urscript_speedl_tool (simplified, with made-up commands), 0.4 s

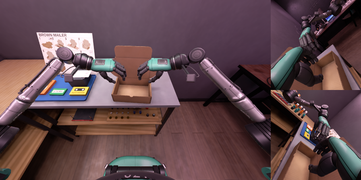R 50 307 341, -39 91 15, -91 -41 9, 40, tips 15 19 125, 21 74 126, 4 74 125, -12 75 122, -28 77 109. L -86 309 339, 40 91 15, -91 41 -2, 40, tips 15 -20 124, 21 -75 125, 4 -75 126, -12 -74 121, -27 -76 109. Base. Head 0 41. Camera 1285, 0 75 66, 100 0 0

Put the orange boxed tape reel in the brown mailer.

right: speedl(in_tool([0.001, -0.001, -0.001, 0.00, 0.00, 0.00]), a=5)
right: rq_move(149)
right: set_thumb([0.000, 0.000, 0.000])
right: set_index([0.000, 0.000, 0.000])
right: set_middle([0.000, 0.000, 0.000])
right: set_ring([0.000, 0.000, 0.000])
right: set_little([0.000, 0.000, 0.000])
left: speedl(in_tool([0.000, -0.001, 0.000, 0.00, 0.00, 0.00]), a=5)
left: rq_move(148)
left: set_thumb([0.000, 0.000, 0.000])
left: set_index([0.000, 0.000, 0.000])
left: set_middle([0.000, 0.000, 0.000])
left: set_ring([0.000, 0.000, 0.000])
left: set_little([0.000, 0.000, 0.000])
set_base([0.036, 0.141, 0.005])
set_head([0.00, 0.00])
